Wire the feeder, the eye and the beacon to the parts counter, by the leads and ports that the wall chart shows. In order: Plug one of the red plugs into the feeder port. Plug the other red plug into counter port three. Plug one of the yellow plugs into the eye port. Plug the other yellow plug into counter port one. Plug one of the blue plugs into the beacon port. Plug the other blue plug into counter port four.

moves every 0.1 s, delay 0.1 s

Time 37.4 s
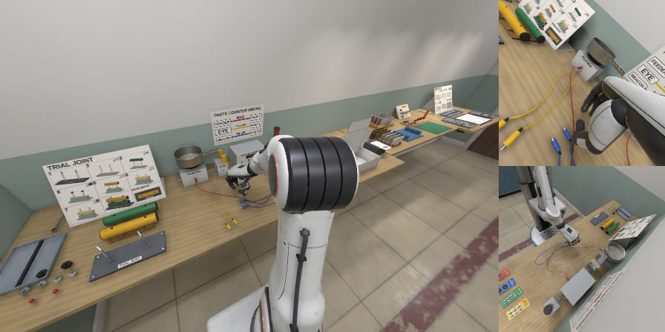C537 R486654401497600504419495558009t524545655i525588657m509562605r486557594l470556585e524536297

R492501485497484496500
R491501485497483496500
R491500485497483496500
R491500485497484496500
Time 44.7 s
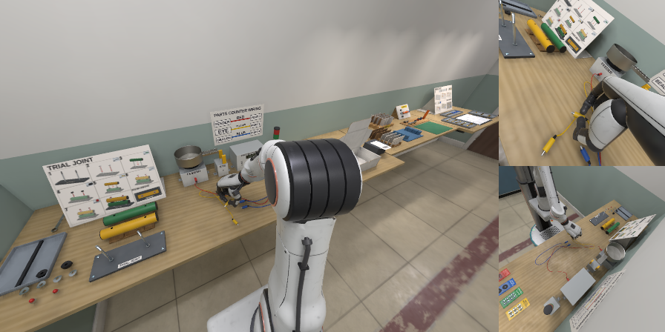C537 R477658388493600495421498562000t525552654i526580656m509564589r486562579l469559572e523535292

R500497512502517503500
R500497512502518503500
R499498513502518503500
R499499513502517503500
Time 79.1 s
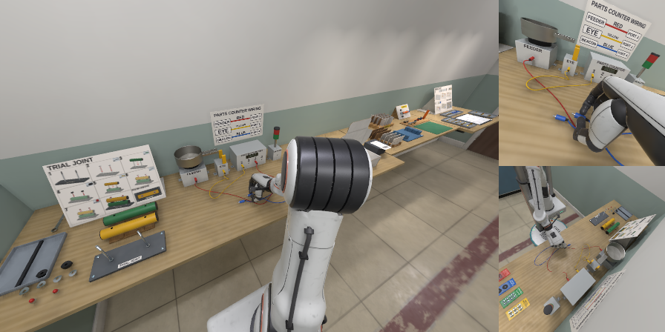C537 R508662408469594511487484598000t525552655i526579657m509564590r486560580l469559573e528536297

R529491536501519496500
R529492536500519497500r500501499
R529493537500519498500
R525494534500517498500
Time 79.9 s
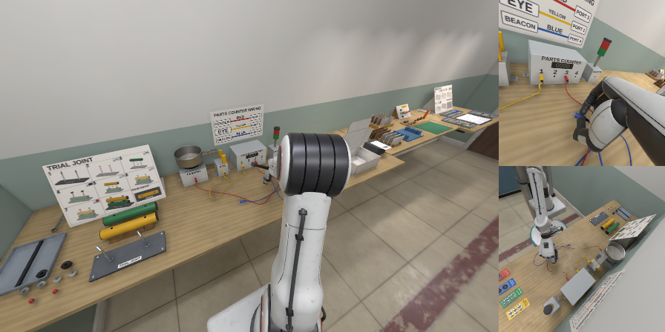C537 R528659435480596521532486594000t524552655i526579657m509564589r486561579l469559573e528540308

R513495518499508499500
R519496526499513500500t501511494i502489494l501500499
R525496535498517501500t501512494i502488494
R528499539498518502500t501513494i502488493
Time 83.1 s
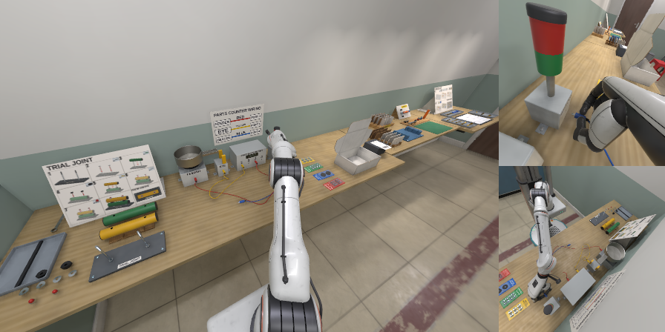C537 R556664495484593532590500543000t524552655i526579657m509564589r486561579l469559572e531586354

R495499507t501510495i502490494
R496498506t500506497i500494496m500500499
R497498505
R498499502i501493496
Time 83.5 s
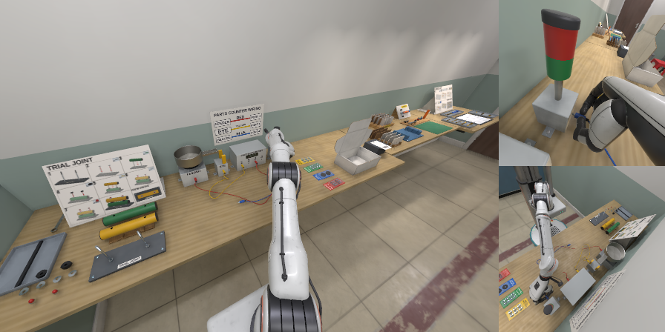C537 R555664498485593532590500543000t524552655i526579657m509564588r486561579l469559572e530591356

R498498501t502508497i502492496
Rt502509496i502491495m500500501
Rt502510496i502490495
Rt502511495i502488494
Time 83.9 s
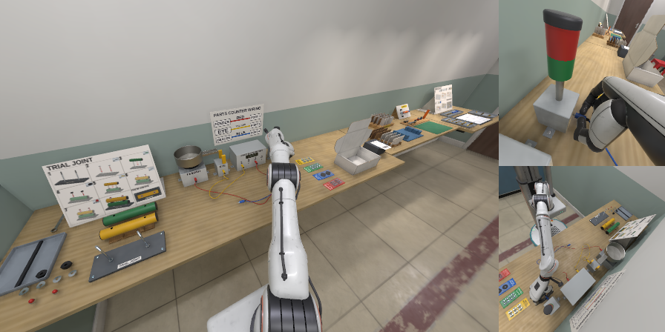C537 R555664498485593532590500543000t523552655i526579657m509564589r486561579l469559572e530591357

Rt502512494i502487493
hold
R498498501t503512494
R498498502
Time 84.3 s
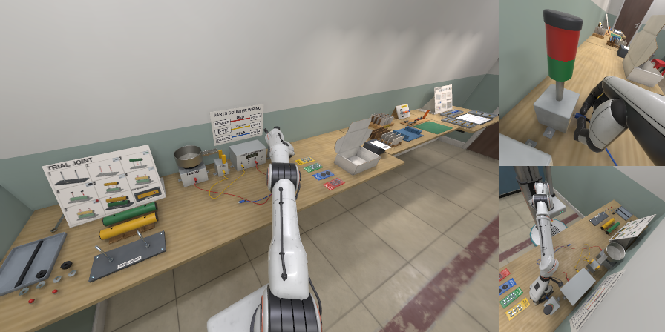C537 R555664498485593532590500543000t523552655i526579657m509564589r486561579l469559572e530591357

hold
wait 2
Rt504518491i504482489r499500501l500500501
Rt505522489i505479487r499500500
Rt505522488i505478486
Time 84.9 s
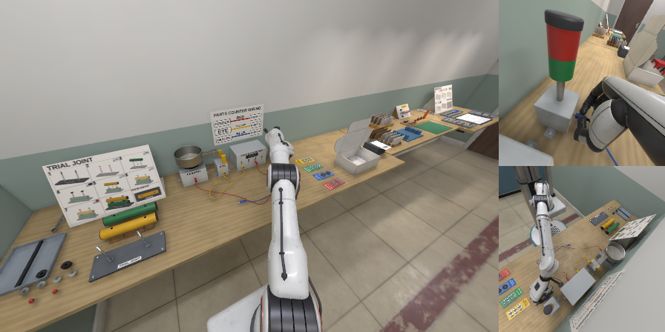C537 R555664499485593532590500543000t523552655i526579657m509564589r486561580l469559572e530592357

R498498501l501500500
R495497505
R492496509
R492496508
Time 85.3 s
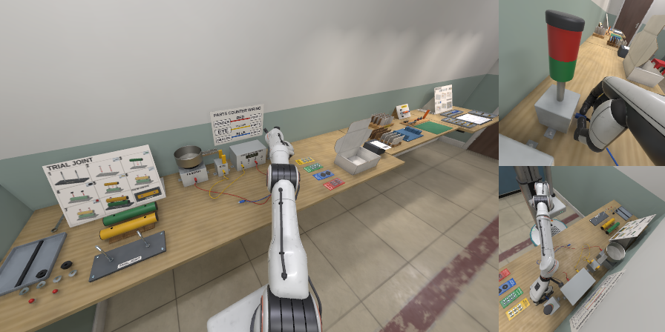C537 R554664499485593532590500543000t522553654i526579657m509564589r485561580l469560573e530593358

hold
hold
R498496500
R501497496
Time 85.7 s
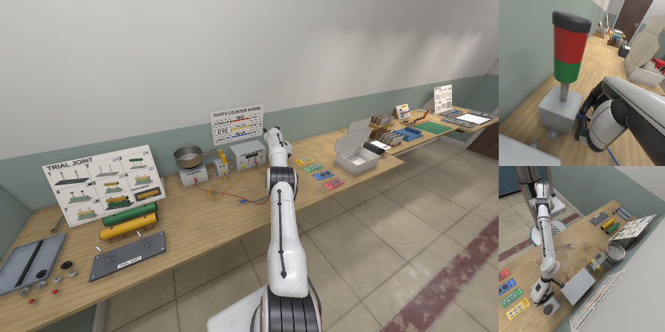C537 R553664501485593532590500543000t521553654i526579657m509564589r485561580l469560573e530595358

R501497496500500500500
hold
hold
Rt502511495i502488494
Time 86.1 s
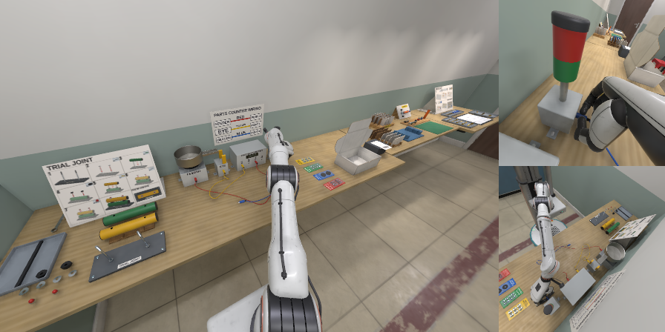C537 R554664500484593532590500543000t523553654i526579657m509564589r485561580l469560573e530594357

Rt499500500i500499500l500500501
Rt500499500i500501500l500500501
Rt500498500i500502500l501500500
Rt500497499i500502499l501500500
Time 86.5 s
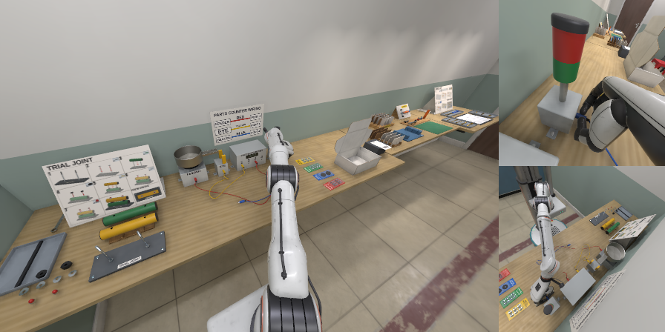C537 R554664500485593532590500543000t523552655i526581658m509564589r485561580l468560573e530594358

Rt500497500i500503500
Rt501493500i499508499m500498506r501497504l501498503
Rt501496500i499506499m500499508r501496505l500499505
Rt501497500m500500508r500498508l501497507
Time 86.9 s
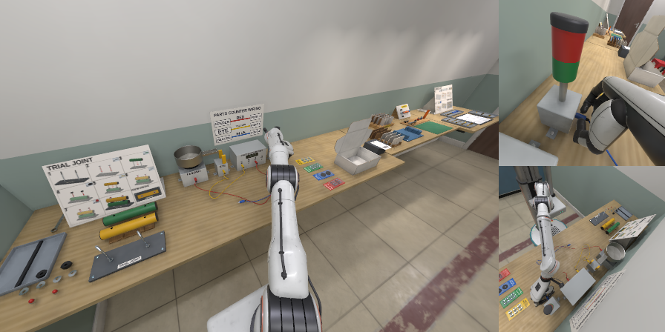C537 R554664500484593532590500543008t523546654i525588657m509562594r486558583l469558576e530594358

Rm500500509r500499505l501499504
R500494497t501500500m500500503r500500503
R502486494m500500503r500500503l501500502
R501481487499498499500m499500503r500500503
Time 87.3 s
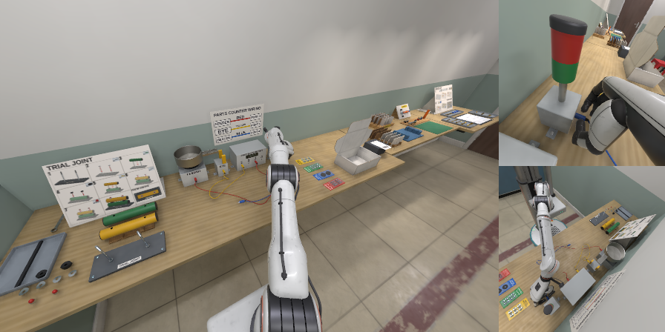C537 R554662499485593533590500543009t524545654i525588657m509563601r486557589l469557580e530591356

R496482478498495496500m499499505r500500503l500500502
R490486471497492494500m500500503r500500503l500500502
R485489465497489493500r500500503
R483492462498487492500m500500501l501499502
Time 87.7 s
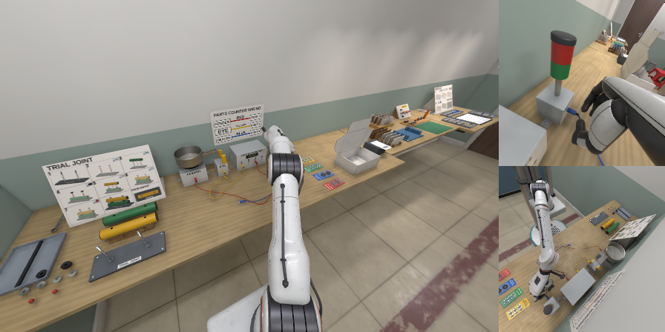C537 R551656487489595528584494554009t524545654i525589657m509562605r486557593l469557583e528572347

R480493459498484492500
R478495459498483493500
R478496459499483494500
R478497459500482496500
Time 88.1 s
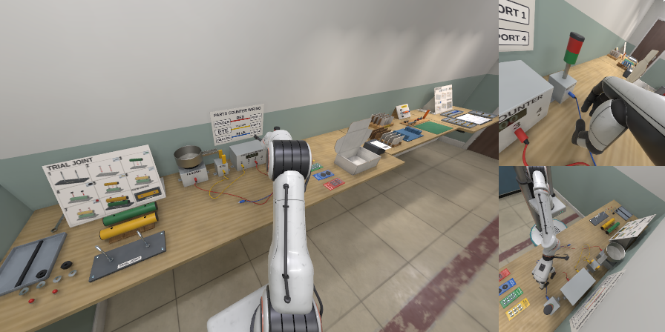C537 R542654469494597525567485573008t524545654i525589657m509561606r486557594l470556584e526555331

R478498460500481497500
R478499460500481498500
R477500459500481499500
R480501464500484499500
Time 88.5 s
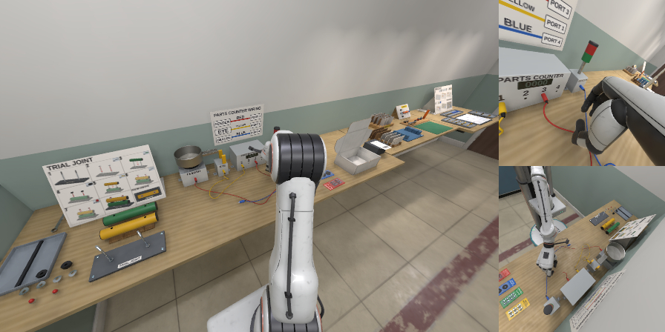C537 R532653452491596525542481589008t524545654i525589657m509561606r486557594l470556584e526544316

R488502478500490500500
R494503488499495501500
R496503492499497501500
R496503492499497501500
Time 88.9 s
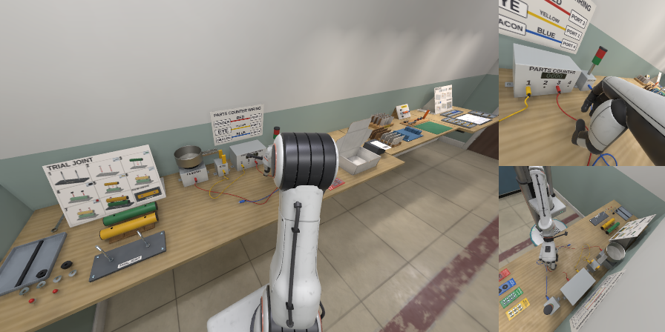C537 R528653445489597524533481593008t524545654i525589657m509561606r486557594l470556584e526542311

R496502492500496501500
R496500492500496500500
R496500492500497500500
R495501492500497501500
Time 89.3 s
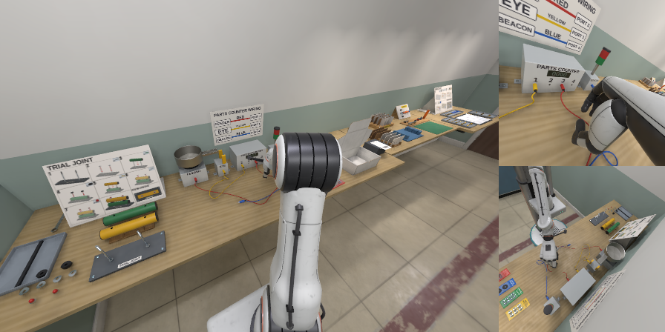C537 R526653442488596523528481594008t524545654i525589657m509561606r486557594l470556584e527541309

R496501493501497500500
R496500493501497500500
R495501491500496500500
R489502481500491501500
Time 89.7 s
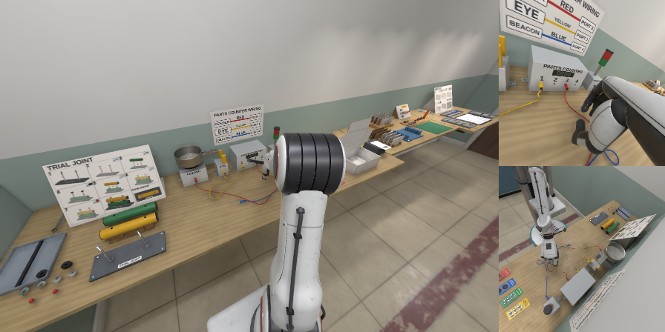C537 R524654439487596523523480595008t524545654i525589657m509561606r486557594l470556584e527540307

R481502468499485501500
R477503460498482502500
R475506458498480503500
R476508460498480503500
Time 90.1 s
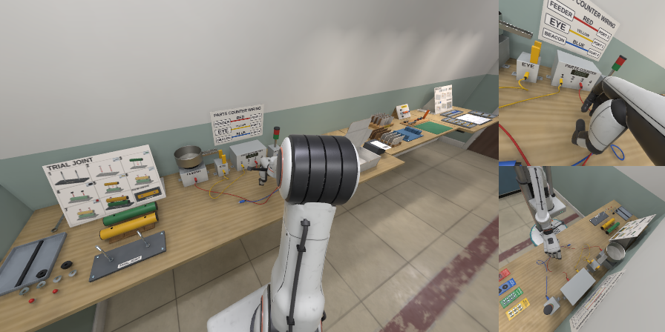C537 R516654426481596519502481598008t524545654i525589657m509561606r486557594l470556584e527538301

R477509463497481504500
R480510466496483504500
R483510471495485504500
R486510478495488503500
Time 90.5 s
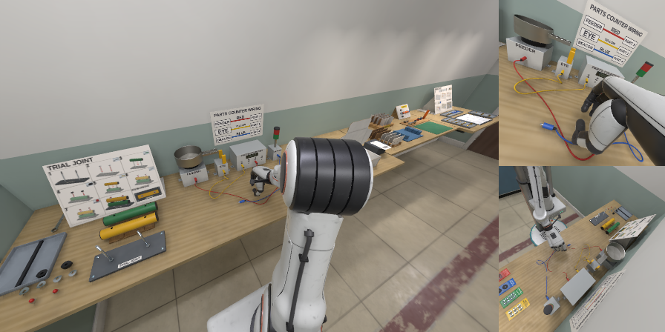C537 R505659408472596508474484595008t524545654i525589657m509561606r486557594l470556584e528536296

R490510484496491502500
R495506491497494502500
hold
R500499499
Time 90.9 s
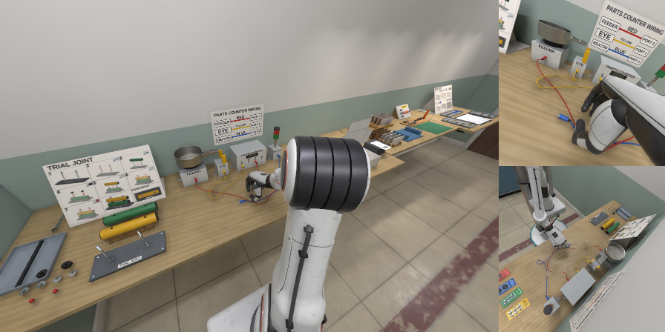C537 R503661403470595502466488593008t524545654i525589657m509561606r486557594l470556584e528537298

R500500499
hold
hold
hold
hold
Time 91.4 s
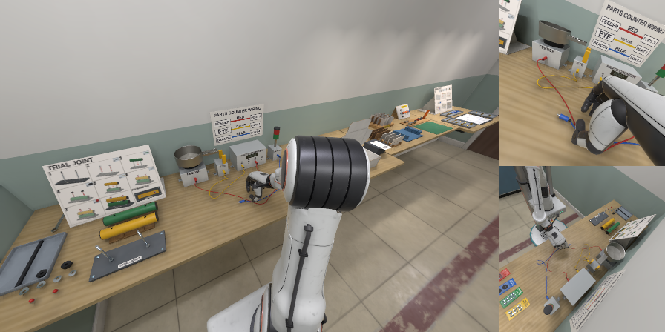C537 R503662403470595501466488593008t524545654i525589657m509561606r486557594l470556584e528537298

hold
hold
R500500500
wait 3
R494506499499500501500
R488512499499500503500
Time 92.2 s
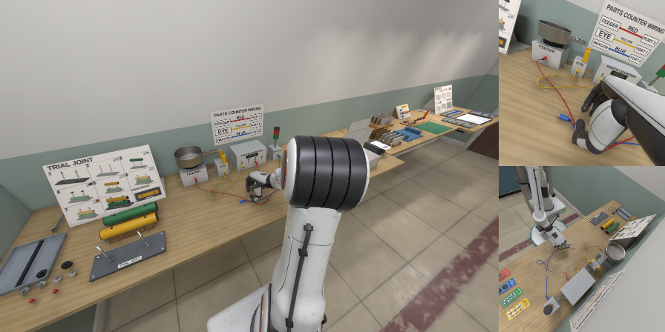C537 R502663403469595501466488593008t524545654i525589657m509561606r486557594l470556584e528537299

R484517500499499505500
R483517500499499505500
R486516499499500504500
R491514498
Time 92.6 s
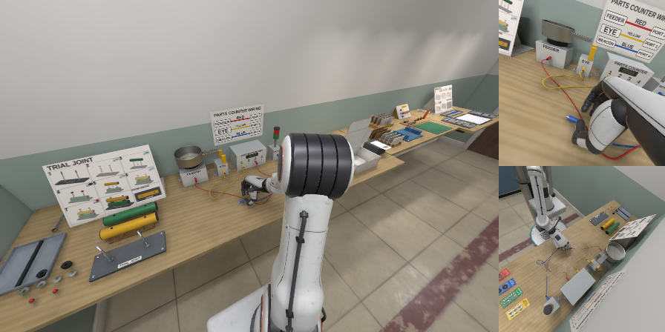C537 R494670403463593498466488593008t524545654i525589657m509561606r486557594l470556584e528540307

R495513497500500501500
R496512498
R498507499
R499502499
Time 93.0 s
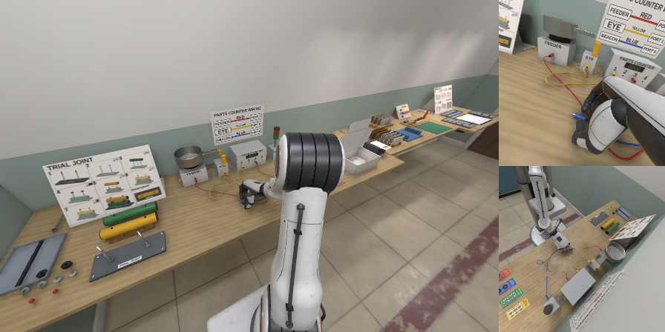C537 R493675403463593498466488593008t525546653i525589657m509561606r486557594l470556584e528541311

Rt500503501i501495500
hold
Ri501495500
Rt499502501i500495500
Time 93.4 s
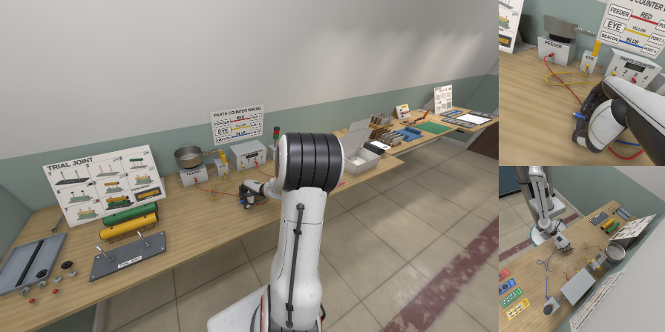C537 R492675403463593498466488593002t525549654i526584657m509561606r486557594l470556584e528541311

Ri500495500
Rt499502501i500495500
Rt499503501i500494500
Rt500501499i501497498m500501500
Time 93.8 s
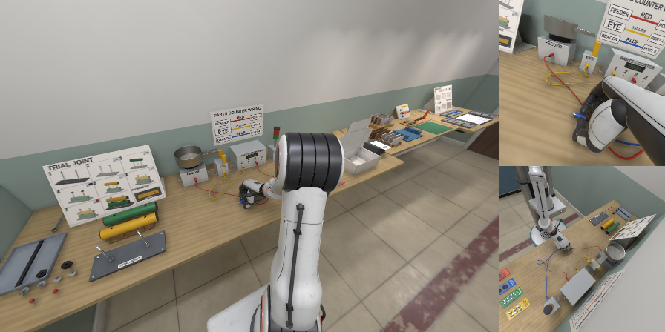C537 R492675403463593498466488593000t525551654i526580658m509561605r486557594l470556584e528541310

Rt500505498i501494496m500500496r500501497l500500497
Rt501509495i502490493m500499495r500500496l501500496
Rt501510496i502490494m500500495r500500496
Rt501511496i502489495m500500495r500500496l501501496
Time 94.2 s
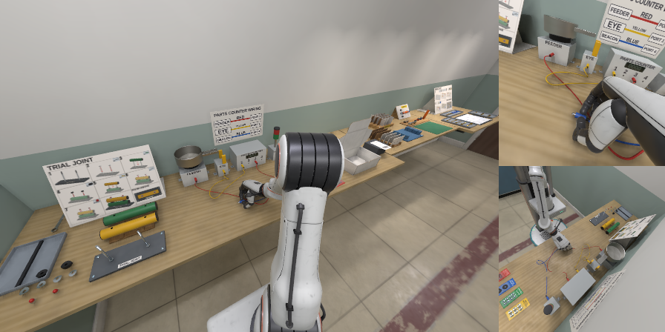C537 R492675403463593498466488593000t525551653i526578656m509561601r486557591l470556581e528541311

Rm500500495r500500496
Ri502490495m500500496r500500496l501501497
Rm500500496r500501496l500501497
R500496500m500500496r499501496l500501497
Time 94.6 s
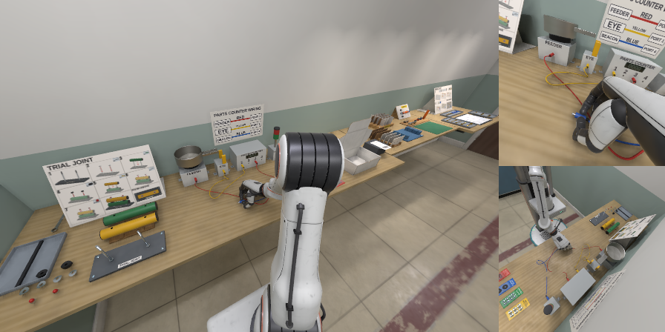C537 R492675403463593498466488593000t525551654i527578656m509562595r486557585l470557577e528541311

R501488501m500500496r499501496l500501497
R503481504501503500500t501509496i501492496m500501497r499501496l500501497
R507478509502508499500t501508496i501493496m500501497l500501498
R510479515503512498500t501507497i501494497m500502498r500502498
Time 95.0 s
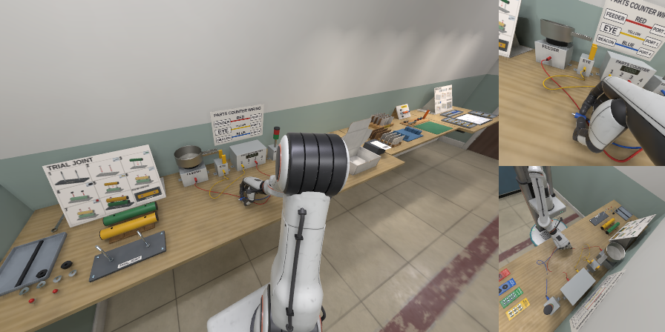C537 R494668405463593502471487595000t525551654i526578656m509562590r486558580l469559573e527539305

R514480520503515497500t501508496i501493496r500502499l500501499
R517484523501517497500t501510496i501492496r500502499
R518486525500518498500t501511495i501491495
R517489526500518499500i502490495
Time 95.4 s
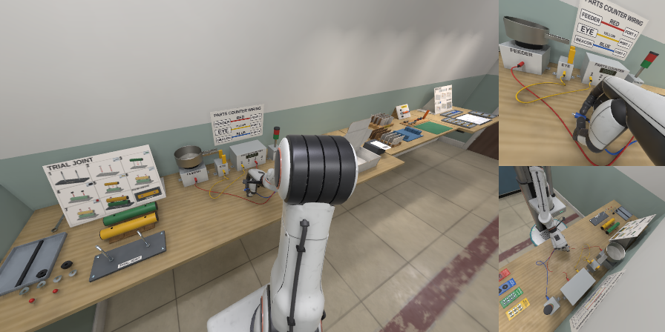C537 R501661416468594512495486599000t525551654i526578656m509564589r486560579l469560572e526537301

R518491526500519499500t501512495i502489495
R518493526499519498500
R518493527498518499500
R518494528498518500500
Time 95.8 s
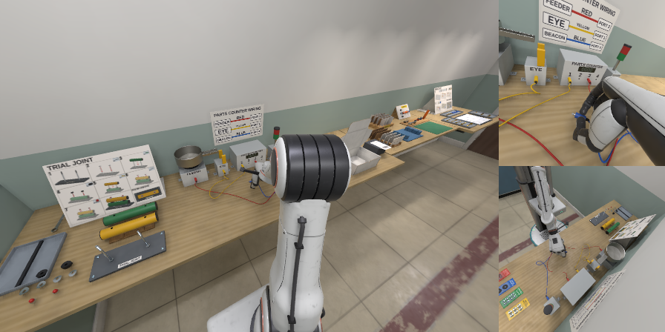C537 R509659428472594518523488597000t525552654i526578657m509564589r486561579l469560572e525539304

R519494528497519500500
R518494528496519501500
R518495529496518502500
R518498529497518502500
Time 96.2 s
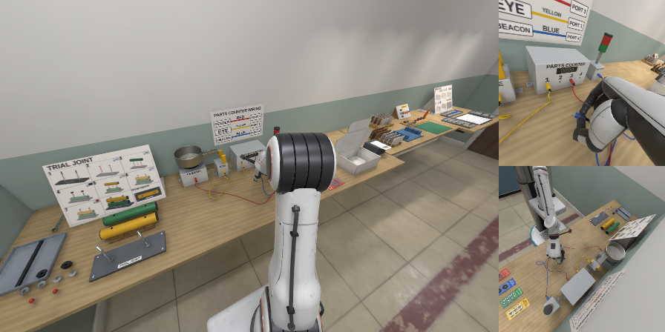C537 R516658440475595520549495587000t525552654i526578657m509564589r486561579l469560572e524542312

R517499529497518502500
R516500529497518503500
R516502530497518504500
R516504531497518505500
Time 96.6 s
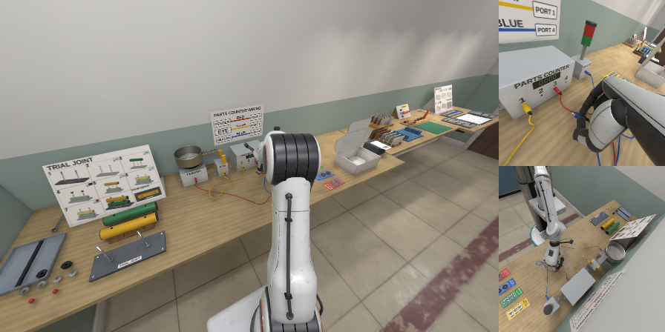C537 R523659454474594521571503571000t525552654i526578657m509564589r486561579l469560572e523548323

R515506532497517505500t502512494
R513508531497516505500
R511509530498515505500
R508509527499511505500
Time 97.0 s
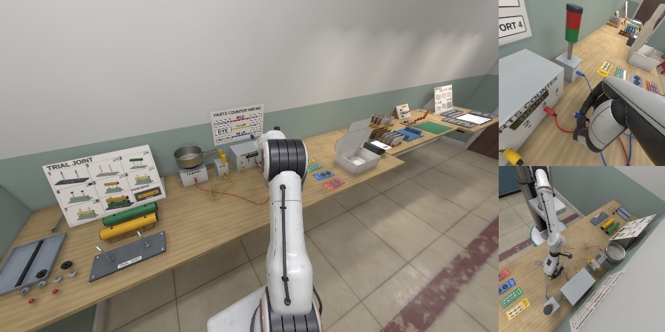C537 R528662468471593522585514551000t525552654i526578657m509564589r486561579l469560572e524560337

R504508523500508504500
R501506514501505502500
R500502505
Rt502511494i502491495
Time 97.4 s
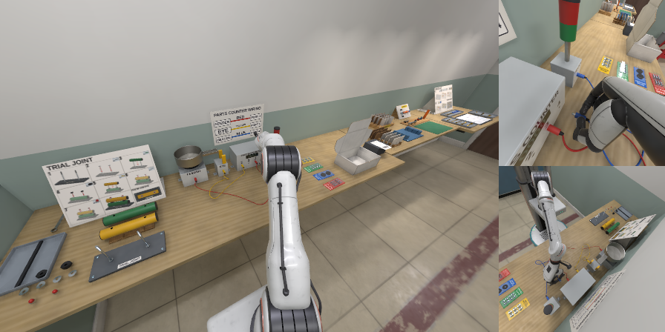C537 R529665475469592524588518544000t525552654i526578657m509564589r486561579l469560572e524567343

R500498499t501507496i501494497r499501499
Rt501506497i501495498
hold
hold
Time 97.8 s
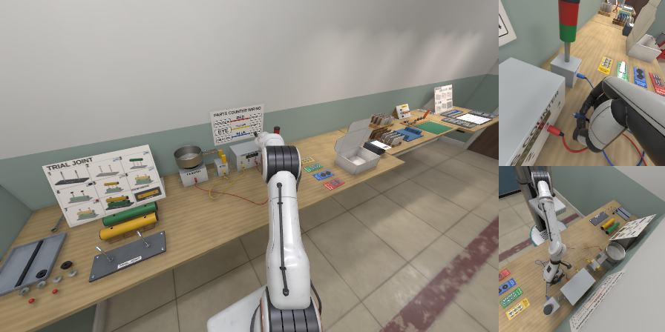C537 R529665475469592525588518544000t525551654i526578657m509564589r485561579l469560572e524567343

hold
hold
R500498499
R500497499
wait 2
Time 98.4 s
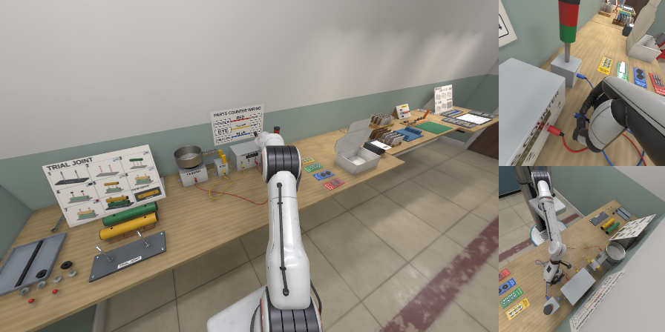C537 R529665475469592525588517544000t525551654i526578657m509564589r485561579l469560572e524566343

hold
R497499505
R495499511500501500500
R494499513
R494499512500501500500t501507497
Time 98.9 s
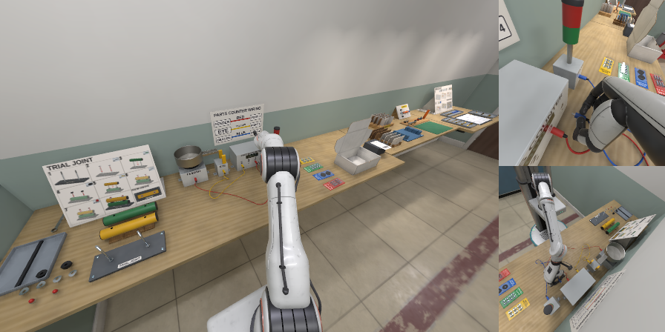C537 R528665478470592525588518543000t525551654i526578657m509564589r485561579l469560572e523570346

R495498510t501508496i501494497
R497499507t501509495i501492496
R497499506t502511495i502491496
R497498506t501507497i501495498
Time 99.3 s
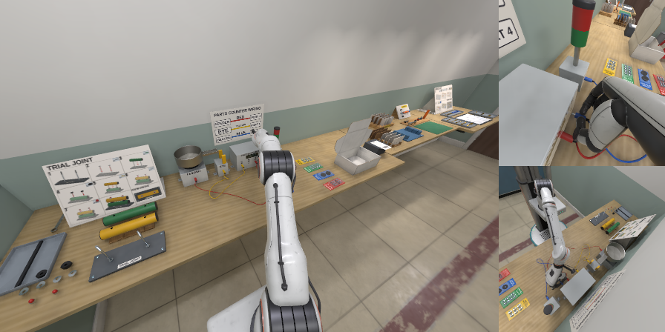C537 R526665482470592525589518543000t525551654i526578657m509564589r485561579l469560572e522574348

R498499503501500500500
R498498501i501494497
Rt502509496i501493496
Rt503510495i502492495
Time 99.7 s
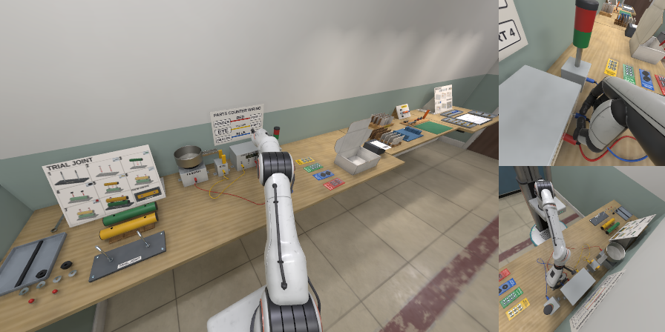C537 R526665484470592525589518542000t524552654i526579658m509564589r485561579l469560572e522576349

Rt503511495i502490495
Rt503512494i502489495
Rt503515492i502486493r500500501l501499501
Rt504521488i504481488
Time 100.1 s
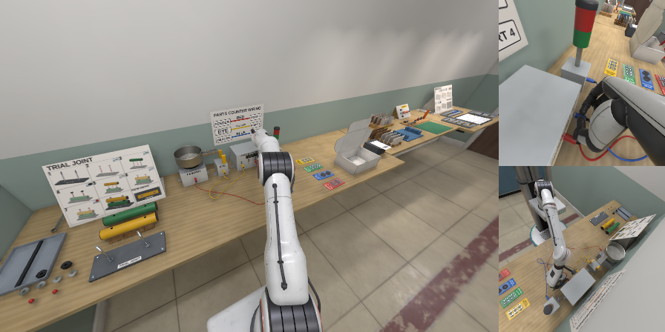C537 R526665484470592525589518543000t525552654i526579657m509564589r485561579l469560572e522575349

Rt504522488i504480488
Rt504523487i504479487
R499498501r500501499
R495497506
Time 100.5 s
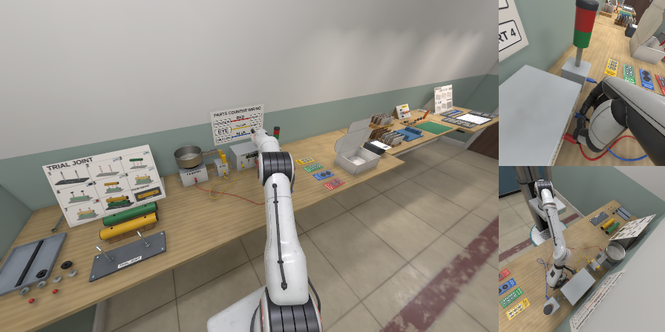C537 R526665484470592525589518543000t525552654i527579657m509564589r485561580l469559573e522576349

R491496511
R492496509
Rt504521489i503477486
hold
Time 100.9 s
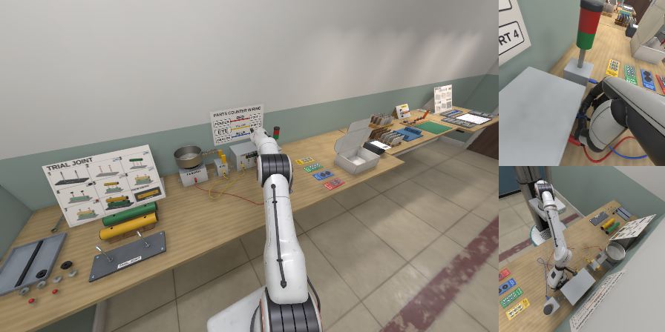C537 R524665486470592525589518542000t522553654i527579658m509564589r486561580l469559573e521579351

hold
hold
R498497499
R500498496
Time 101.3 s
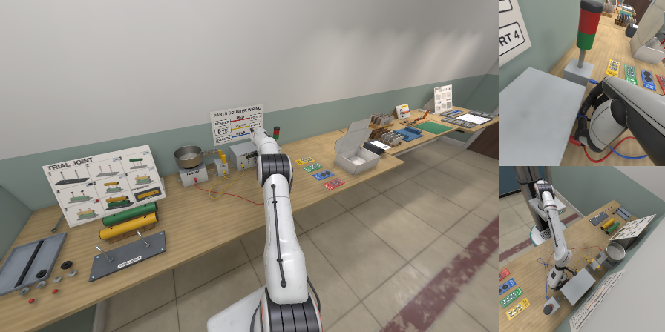C537 R524665486470592525589518542000t522553654i526579658m509564589r486561580l469559573e521578351

R500498496
hold
hold
Rt502511494i502488493
Rt500500499i500499500
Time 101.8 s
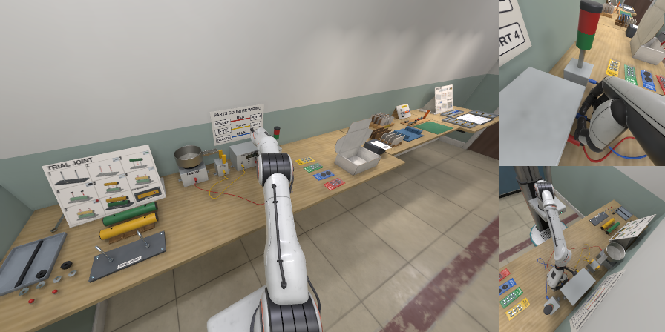C537 R525664485470592525589517542000t523552655i527579658m509564589r486561580l469559573e521577350

Rt500499500i500501500
Rt500498500i500502500
Rt500498500i500502499
Rt500497500i500503500
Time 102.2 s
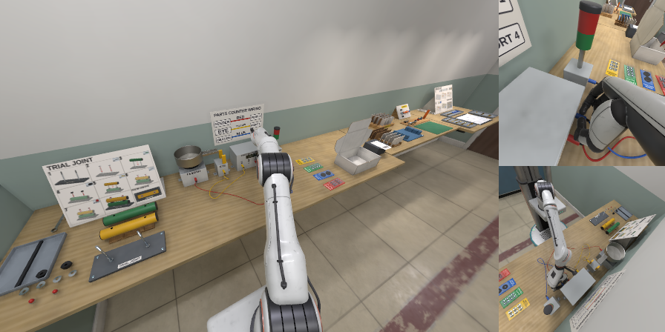C537 R525664485470592525589517543000t523551655i527581658m509564589r486561580l469559573e521577350

Rt500493500i498510499m500499506r500497504l500499502
Rt501495500i498508499m500499508r500498504l501497508
Ri499504499m500500508r500497509l500499506
Rt501500500m500500508r500498507l501499503
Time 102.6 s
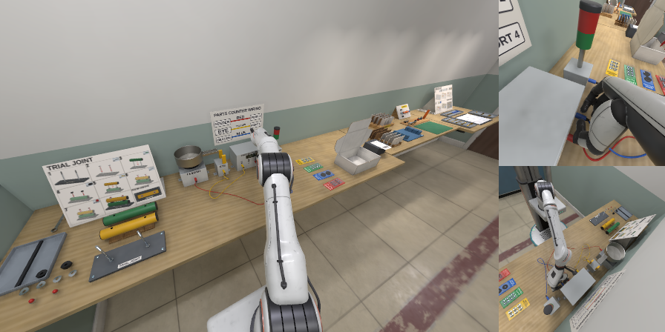C537 R525664485470592525589517543009t523545655i525589657m509563594r486559583l469557576e521577350

R501495497m500499508r500500505l501500502
R503487495r500500503l501500502
R505480491i500499500r500500503l500500502
R506477487m500500501r500500503l500500502
